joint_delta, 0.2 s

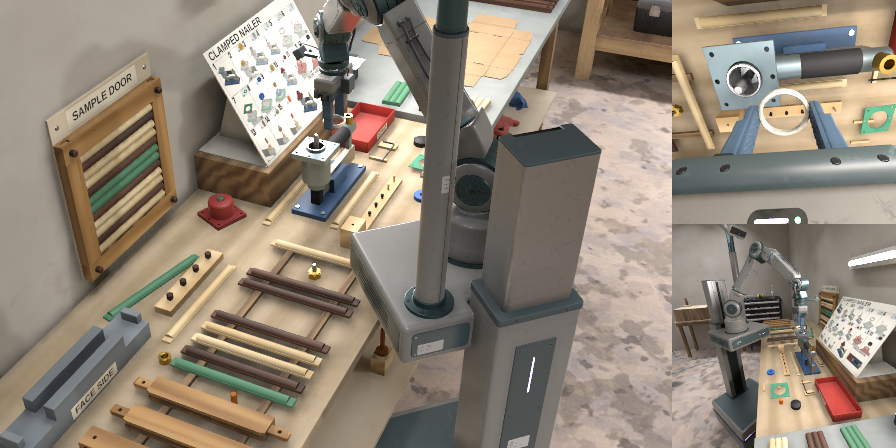R joints -51 30 -43 108 25 52 -52, 511 141 226, 0 0 -100, 74 -67 0, 52. Torso joints 532. Base. Camera -1114 654 1179, 77 -24 -59, -31 -95 -1

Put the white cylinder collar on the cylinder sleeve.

R454509515504507487554494 B500500500
